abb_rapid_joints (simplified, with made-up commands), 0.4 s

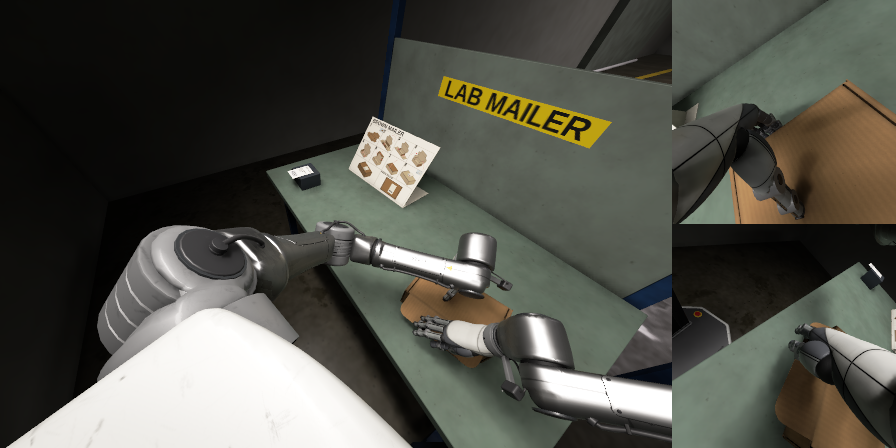R joints 83 42 -120 125 43 -33 32, 430 -62 922, 0 -28 -96, 1 96 -28, 40, tips 30 105 101, 29 155 104, 4 167 108, -20 159 102. L joints 46 22 -60 94 30 -87 69, 620 20 922, -26 1 -97, -97 1 26, 104, tips 9 10 133, 25 -112 134, 6 -113 136, -11 -114 131. Torso joints 866. Base. Camera 114 55 1566, 51 48 -72, 69 -73 0
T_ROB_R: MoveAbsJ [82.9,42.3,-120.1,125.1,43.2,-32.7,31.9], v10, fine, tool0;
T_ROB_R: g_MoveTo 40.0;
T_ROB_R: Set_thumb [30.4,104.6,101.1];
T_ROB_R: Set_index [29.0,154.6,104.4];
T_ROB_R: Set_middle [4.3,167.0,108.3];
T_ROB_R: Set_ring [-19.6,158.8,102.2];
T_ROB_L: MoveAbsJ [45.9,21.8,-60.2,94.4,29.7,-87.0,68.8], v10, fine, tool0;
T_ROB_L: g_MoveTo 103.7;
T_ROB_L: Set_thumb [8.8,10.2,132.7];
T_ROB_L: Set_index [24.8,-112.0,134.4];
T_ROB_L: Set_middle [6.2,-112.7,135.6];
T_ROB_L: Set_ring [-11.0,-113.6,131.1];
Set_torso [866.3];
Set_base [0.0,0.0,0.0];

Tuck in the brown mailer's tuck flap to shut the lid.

T_ROB_R: MoveAbsJ [78.2,40.2,-120.7,123.3,38.5,-34.4,34.0], v100, fine, tool0;
T_ROB_R: g_MoveTo 39.3;
T_ROB_R: Set_thumb [29.8,104.3,101.7];
T_ROB_R: Set_index [28.3,154.0,105.0];
T_ROB_R: Set_middle [5.2,165.5,110.1];
T_ROB_R: Set_ring [-19.4,156.3,105.9];
T_ROB_L: MoveAbsJ [45.7,22.0,-60.4,94.5,29.2,-86.7,69.0], v10, fine, tool0;
T_ROB_L: g_MoveTo 91.4;
T_ROB_L: Set_thumb [9.7,4.7,134.6];
T_ROB_L: Set_index [24.9,-112.1,134.4];
T_ROB_L: Set_middle [6.1,-112.5,135.6];
T_ROB_L: Set_ring [-11.9,-114.0,131.0];
Set_torso [864.0];
